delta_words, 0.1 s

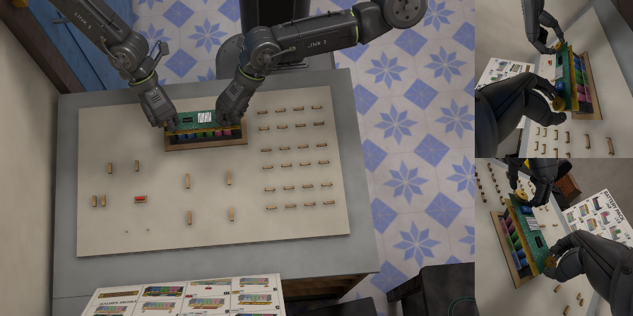R -231 1248 521, -7 100 -5, 58 -1 -81, 18, tips 12 23 104, 20 53 106, 5 54 105, -8 36 47, -18 35 43. L -75 1249 531, 11 98 -16, 82 0 57, 33, tips 13 -16 104, 20 -61 105, 5 -62 105, -8 -33 55, -18 -33 50. Base. Camera 1364, -5 95 32, 100 6 0

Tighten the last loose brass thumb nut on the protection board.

R left 1 close 15t500513496i498492498m500494498r500500500l500500500 L left 1 away 1 open 1t501500500i501495500m500500501r500500499l501500500 B500500500
